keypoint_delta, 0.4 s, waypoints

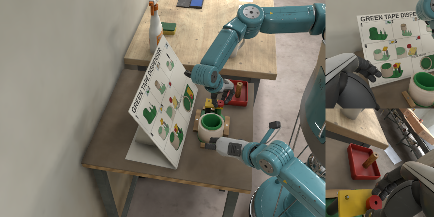R 192 884 872, 0 100 0, 83 0 56, 26, tips 15 26 125, 24 66 126, 7 68 125. L 176 812 614, 12 79 60, 98 0 -20, 84, tips 15 3 124, 21 -96 125, 4 -96 125. Base. Camera 989, -2 72 69, 100 3 0

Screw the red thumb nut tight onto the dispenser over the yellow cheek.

R500500500516500512484500490t501514496i499488497m500489498 L500500500505500499496499501t500501500i500500500m500500500 B500500500
